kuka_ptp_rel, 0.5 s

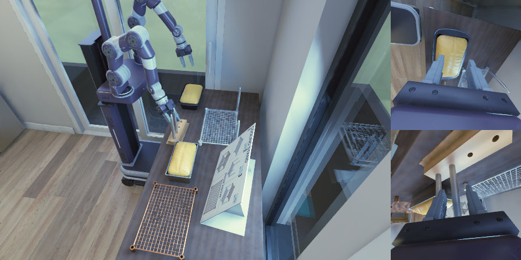R joints 8 7 46 125 24 -36 -1, 387 -287 972, 52 -31 -79, 51 86 0, 43. L joints -3 -1 13 129 9 21 -94, 385 159 1094, 29 -7 -96, 96 2 29, 49. Torso joints 770. Base. Camera 691 -1231 1851, -14 71 -69, 98 17 -2

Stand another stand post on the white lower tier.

R: PTP_REL {A1 0.43, A2 1.03, A3 0.54, A4 -1.09, A5 -0.55, A6 -0.54, A7 0.12}
R: GRIP(2.5)
